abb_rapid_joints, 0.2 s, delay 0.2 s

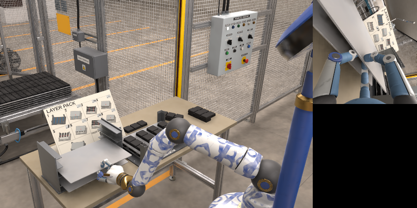R joints -19 69 10 90 25 -67 42, 739 221 887, 99 1 -12, 7 -87 49, 15, tips 0 -20 146, 2 4 137, -19 10 147. Torso joints 554. Base. Camera -293 850 1773, 66 -62 -43, -68 -73 1
MoveAbsJ [-19.2,69.0,10.4,89.6,25.3,-66.9,42.1], vmax, fine, tool0;
g_MoveTo 14.7;
Set_thumb [0.0,-19.9,146.3];
Set_index [2.5,3.8,137.1];
Set_middle [-18.8,10.4,147.1];
Set_torso [554.4];
Set_base [0.0,0.0,0.0];

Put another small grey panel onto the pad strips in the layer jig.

MoveAbsJ [-22.2,64.1,12.9,109.9,28.4,-82.9,46.7], vmax, fine, tool0;
g_MoveTo 12.9;
Set_thumb [0.0,-12.7,143.1];
Set_index [-11.7,-6.5,124.5];
Set_middle [-8.8,15.6,144.1];
Set_base [-0.1,0.1,0.0];
